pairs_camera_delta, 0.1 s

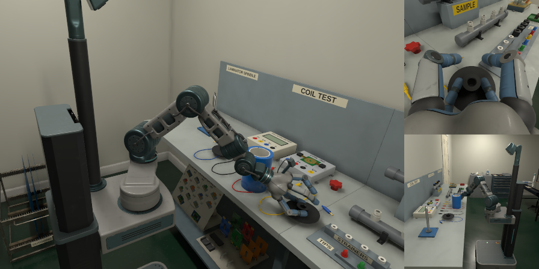R 376 239 952, 85 52 -2, -50 81 -30, 66, tips 0 -42 157, 43 0 157, 0 43 157, -43 0 157. Base. Camera 649, 7 -91 -41

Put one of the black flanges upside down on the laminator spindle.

position x=-1 y=+3 z=+1 grip=-20 thumb thumb_x=+0 thumb_y=+11 thumb_z=+0 index index_x=-11 index_y=+0 index_z=+0 middle middle_x=+0 middle_y=-11 middle_z=+0 ring ring_x=+4 ring_y=+0 ring_z=+0
